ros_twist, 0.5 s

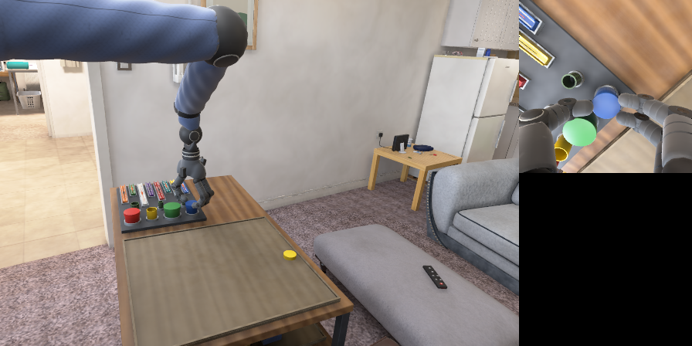R 829 -173 57, 0 1 -100, 1 -100 -1, 35, tips 0 -30 158, 15 28 160, -15 28 160. Base. Camera -41 -923 616, 82 45 -35, 49 -87 5

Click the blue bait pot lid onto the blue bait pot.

twist: {linear: {x: -0.001, y: 0.000, z: -0.016}, angular: {x: 0.00, y: 0.00, z: 0.00}}
gripper: {position: 0.020}
thumb: {thumb_x: 0.000, thumb_y: 0.009, thumb_z: -0.003}
index: {index_x: 0.000, index_y: -0.008, index_z: -0.003}
middle: {middle_x: 0.000, middle_y: -0.009, middle_z: -0.005}
cmd_vel: {linear: {x: 0.000, y: 0.000}, angular: {z: 0.000}}
